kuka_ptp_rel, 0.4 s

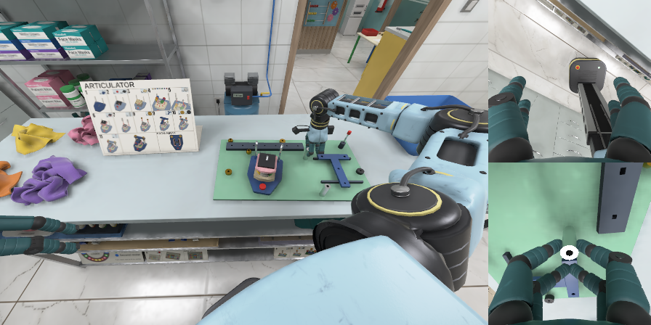R joints 54 90 -69 91 -97 80 -138, 376 -553 59, -9 -11 -99, 78 -62 0, 14, tips 19 -15 130, 19 15 130, -19 6 127, -19 -6 127. L joints 125 65 -100 128 -65 98 -27, 350 216 275, 0 0 -100, 0 -100 0, 112, tips 19 66 131, 19 -66 131, -19 -66 131, -19 66 131. Torso joints 737. Base. Head -33 50. Camera 117 -44 573, 54 -35 -76, -55 -84 0

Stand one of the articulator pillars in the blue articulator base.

R: PTP_REL {A1 0.45, A2 0.22, A3 0.51, A4 0.36, A5 0.09, A6 0.95, A7 0.04}
R: GRIP(0.0)
R: SET_thumb({thumb_x 0.0, thumb_y 1.1, thumb_z 0.4})
R: SET_index({index_x 0.0, index_y -0.1, index_z -1.0})
